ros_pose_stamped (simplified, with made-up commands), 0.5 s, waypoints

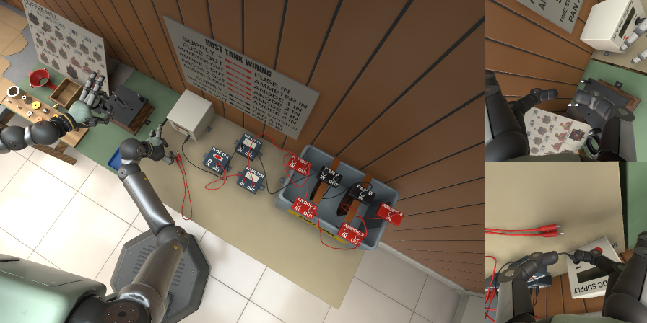R 587 -28 827, 36 -22 -91, 69 71 11, 22, tips 0 -21 129, 23 103 129, 0 19 131, -23 103 129. L 654 168 1025, 81 -40 -43, -52 -15 -84, 23, tips 0 21 129, 23 -103 129, 0 -19 130, -23 -102 129. Base. Camera 313 -423 1969, 26 8 -96, 26 -96 -1
right_pose: {position: {x: 0.5866, y: -0.0277, z: 0.8274}, orientation: {x: 0.378, y: 0.900, z: -0.030, w: 0.215}}
right_gripper: {position: 0.0220}
right_thumb: {thumb_x: 0.0000, thumb_y: -0.0206, thumb_z: 0.1289}
right_index: {index_x: 0.0230, index_y: 0.1030, index_z: 0.1287}
right_middle: {middle_x: 0.0000, middle_y: 0.0191, middle_z: 0.1308}
right_ring: {ring_x: -0.0230, ring_y: 0.1027, ring_z: 0.1290}
left_pose: {position: {x: 0.6538, y: 0.1681, z: 1.0255}, orientation: {x: -0.572, y: 0.622, z: -0.499, w: 0.192}}
left_gripper: {position: 0.0227}
left_thumb: {thumb_x: 0.0000, thumb_y: 0.0209, thumb_z: 0.1288}
left_index: {index_x: 0.0230, index_y: -0.1026, index_z: 0.1292}
left_middle: {middle_x: 0.0000, middle_y: -0.0194, middle_z: 0.1302}
left_ring: {ring_x: -0.0230, ring_y: -0.1023, ring_z: 0.1293}
base: {forward: 0.0000, left: 0.0000, turn_left: 0.000}

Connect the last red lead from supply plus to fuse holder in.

right_pose: {position: {x: 0.5991, y: -0.0319, z: 0.7749}, orientation: {x: 0.378, y: 0.900, z: -0.030, w: 0.215}}
right_gripper: {position: 0.0218}
right_thumb: {thumb_x: 0.0000, thumb_y: -0.0205, thumb_z: 0.1288}
right_index: {index_x: 0.0230, index_y: 0.1029, index_z: 0.1285}
right_middle: {middle_x: 0.0000, middle_y: 0.0190, middle_z: 0.1308}
right_ring: {ring_x: -0.0230, ring_y: 0.1032, ring_z: 0.1282}
left_pose: {position: {x: 0.6539, y: 0.1685, z: 1.0253}, orientation: {x: -0.572, y: 0.621, z: -0.499, w: 0.192}}
left_gripper: {position: 0.0224}
left_thumb: {thumb_x: 0.0000, thumb_y: 0.0212, thumb_z: 0.1290}
left_index: {index_x: 0.0230, index_y: -0.1028, index_z: 0.1295}
left_middle: {middle_x: 0.0000, middle_y: -0.0201, middle_z: 0.1303}
left_ring: {ring_x: -0.0230, ring_y: -0.1022, ring_z: 0.1294}
base: {forward: -0.0001, left: -0.0001, turn_left: 0.000}
